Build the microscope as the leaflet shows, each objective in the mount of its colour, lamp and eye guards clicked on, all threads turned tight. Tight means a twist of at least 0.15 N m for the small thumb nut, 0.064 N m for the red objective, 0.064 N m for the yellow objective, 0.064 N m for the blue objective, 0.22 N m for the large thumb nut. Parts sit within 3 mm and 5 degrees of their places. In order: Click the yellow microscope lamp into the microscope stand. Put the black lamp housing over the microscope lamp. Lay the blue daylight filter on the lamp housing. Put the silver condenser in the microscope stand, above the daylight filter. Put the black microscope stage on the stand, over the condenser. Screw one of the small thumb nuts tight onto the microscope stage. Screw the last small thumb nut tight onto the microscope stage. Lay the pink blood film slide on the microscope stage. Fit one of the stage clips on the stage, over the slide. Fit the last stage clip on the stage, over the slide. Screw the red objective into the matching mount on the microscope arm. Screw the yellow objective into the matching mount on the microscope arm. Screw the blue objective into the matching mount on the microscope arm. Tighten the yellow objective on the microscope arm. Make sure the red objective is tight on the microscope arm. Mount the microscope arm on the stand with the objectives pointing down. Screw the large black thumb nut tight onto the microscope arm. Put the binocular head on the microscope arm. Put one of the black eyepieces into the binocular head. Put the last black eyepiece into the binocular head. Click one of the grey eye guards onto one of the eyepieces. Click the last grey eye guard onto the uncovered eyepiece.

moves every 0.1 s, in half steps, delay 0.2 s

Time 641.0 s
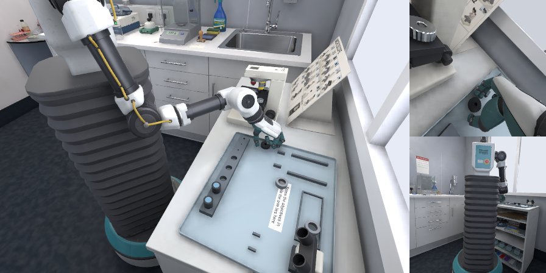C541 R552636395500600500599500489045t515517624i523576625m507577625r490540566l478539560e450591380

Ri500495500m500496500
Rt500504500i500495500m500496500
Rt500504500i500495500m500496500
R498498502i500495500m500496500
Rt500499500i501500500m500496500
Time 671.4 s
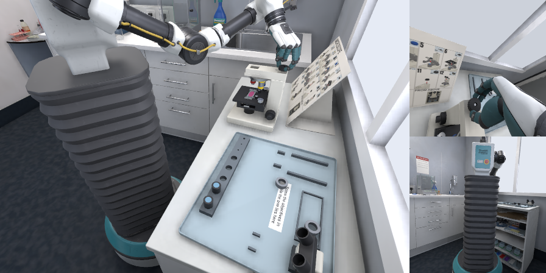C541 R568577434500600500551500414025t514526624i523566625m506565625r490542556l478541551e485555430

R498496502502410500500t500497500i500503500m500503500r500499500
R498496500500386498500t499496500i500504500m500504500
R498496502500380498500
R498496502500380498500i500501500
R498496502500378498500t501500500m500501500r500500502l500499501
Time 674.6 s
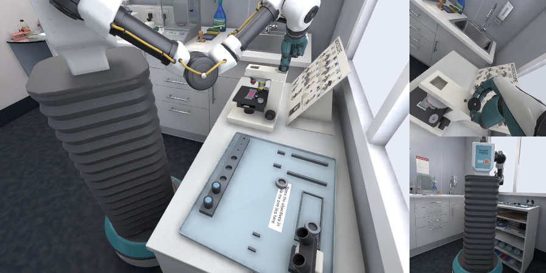C541 R569577434500600500559500581025t514526624i525567625m506566625r491540561l479540555e487568402

R500498502498618500500r500501498l500501498
R498498502498622500500l500501498
R498498502498624502500
R500498502498624502500r499501499l500501498
R500498502498622502500
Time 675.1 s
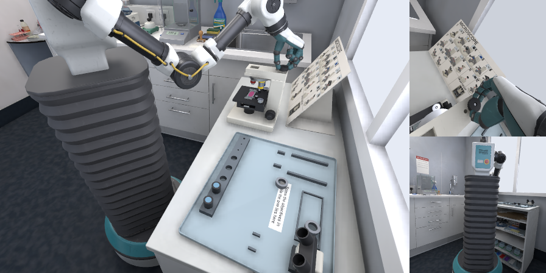C541 R568577434500600502599501488025t514526624i524566625m506566624r491540558l478541552e478568421

R500496500496618499500
R498496500496584499500r500501499
R498496500498540500500
hold
hold
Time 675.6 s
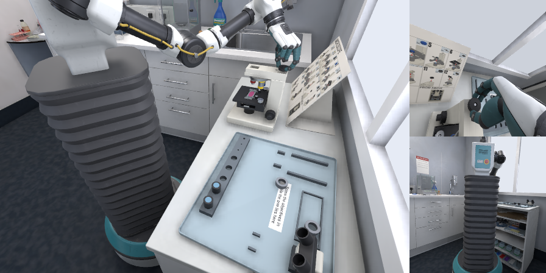C541 R568577434500600501552500415025t513526624i524566625m506566624r490542556l478542551e484556430

Rt505517495r500501500
R500496500500490502500t502508498i499497499m500498499
R500496502500452502500t499500500i500501500m500501500r500499500
R500496502500412500500t499498500i500503500m500503500r500499500
R498496502500386500500t500497500i500504500m500504500
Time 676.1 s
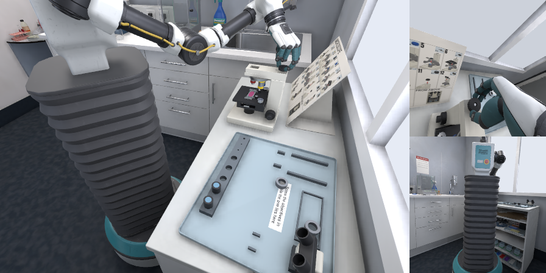C541 R568577434500600501555501417026t514525624i524566625m506566624r490543556l478542550e483558429

R496496499500380500500
R496496499500378498500t500498500
R498496502500378498500
R497496504500376498500i500501500m500501500r500500503l501498502
R497496504500378500500t501500500m500501501r500499503l501498505
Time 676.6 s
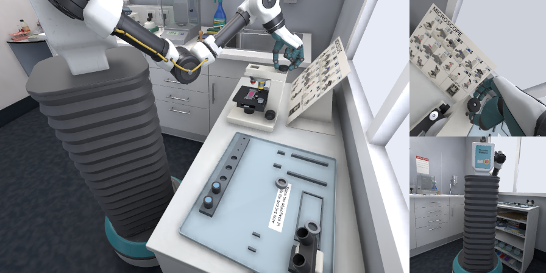C541 R569577434499600500600501501034t514522624i524570625m506570624r490542556l478542550e479570416

R496496501500376500500m500502501r500499507l500499504
R496496501502376500500l500499506
R496496501502376502500
R496496501502382502500r500500502l500499504
R496494501504422501500r500500502
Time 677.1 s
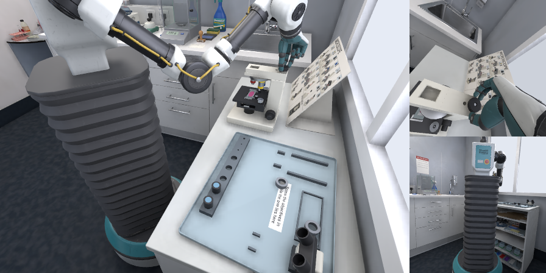C541 R569577434500600499546501589036t514521624i524571625m506572625r490540563l479540557e492562399

R496494501502466500500
hold
R496494499500500500500r500500501
hold
hold
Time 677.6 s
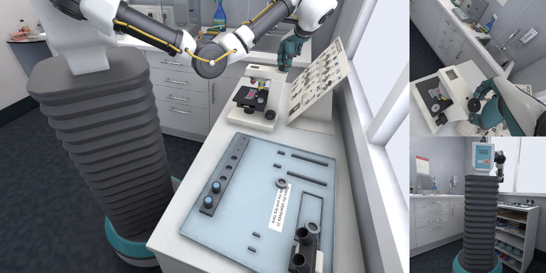C541 R569577434500600500502500600036t514521624i524571625m506572625r490540565l478539560e498555399

R498498500t501505500i500496500m500495500
R498498500
Ri500496500m500495500
R498498500500508500500t500501500i500501500m500495500
R498498500500546500500t500504499i500499500m500498499
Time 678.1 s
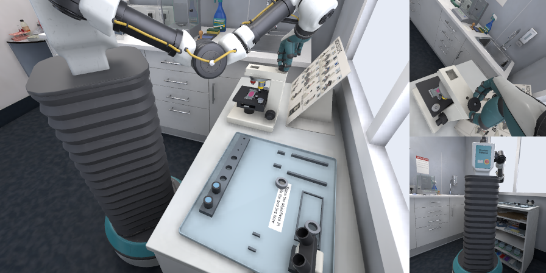C541 R569577434500600500502500600029t515525624i524569625m506568625r490540566l478539560e498555399

R496498499498588500500t501511498i499495499m500496498r500500497l501501498
R494498501500612500500t502516496i499491498m500494497
R495496503500620500500t503517496i499490498m500492497r500500497l501501497
R497496504500620500500r500500497
R497496504500618500500t504517495i498489497m499491497l500500498
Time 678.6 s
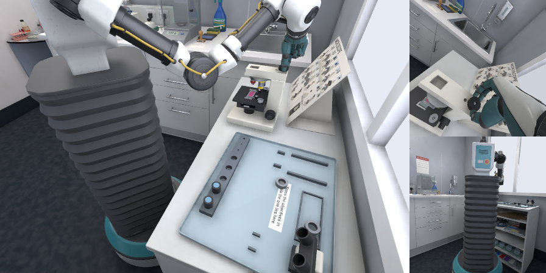C541 R569577434500600500560500580025t514527624i524568625m506567625r490540564l479540558e487568401

R497496504498620500500i498490497r500500497l500500498
R500496502498622500500r500500497l500500498
R500496502498622500500
R500496502498624500500i499491498m500494498r500501497l500501498
R500496502498622502500
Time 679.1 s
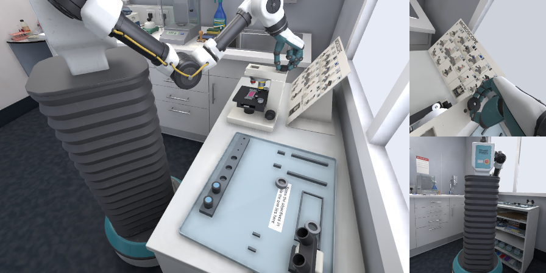C541 R568577434499600502599501488025t514526624i524567625m506565625r491540560l479540554e478568421

R500494502498618502500
R500494502496584499500t505519495r499501499l500501498
R500494500496540499500
Rt509520495i498493498r499501499
hold
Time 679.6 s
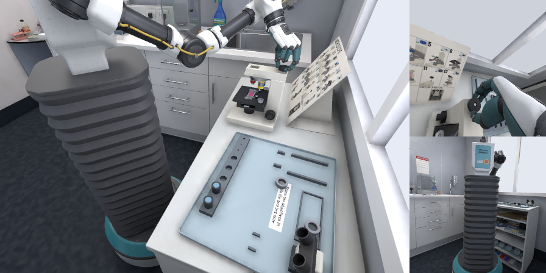C541 R568577434500600501552500415025t511526624i524565625m506565625r490542557l478542552e484556430

hold
R500494500t506513497i499495498m500495498
R500494502500490500500t501503500i500499500m500499500
R500494502500452500500t500499500i500501500m500502500
R500494502500410500500t500497500i500504500m500504500
